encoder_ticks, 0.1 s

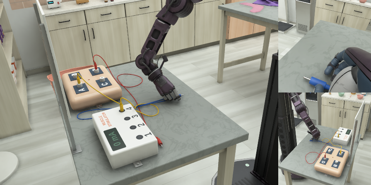R joints 52 36 -121 37 -17 67 75, 341 -244 4, -49 10 -86, 18 98 2, 13, tips 18 21 90, 15 58 91, 5 37 62, -8 33 55, -18 33 50. Torso joints 825. Base. Camera 879 560 582, -36 -79 -49, -88 46 -9
2636,2454,667,2474,1859,2816,2904,13,18,21,90,15,58,91,5,37,62,-8,33,55,-18,33,50,825,0,0,2048

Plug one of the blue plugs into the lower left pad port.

2613,2440,676,2434,1867,2833,2885,13,14,22,91,15,57,91,5,37,62,-8,33,55,-18,33,49,824,0,0,2048
